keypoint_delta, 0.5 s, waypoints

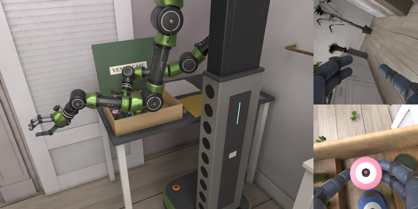R -260 661 1177, -47 87 -16, -32 0 95, 41, tips 0 -29 145, 12 28 147, -12 29 146. L -567 570 879, -88 21 -41, 5 93 37, 44, tips 0 31 146, 12 -30 146, -12 -30 146. Base. Camera 715, -2 46 89, 100 4 0

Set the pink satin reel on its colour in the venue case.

R499518499496501515505501487t500515496i500487497m500488497 L500500500500504502500496499t500500500i500499500m500499500 B500500500
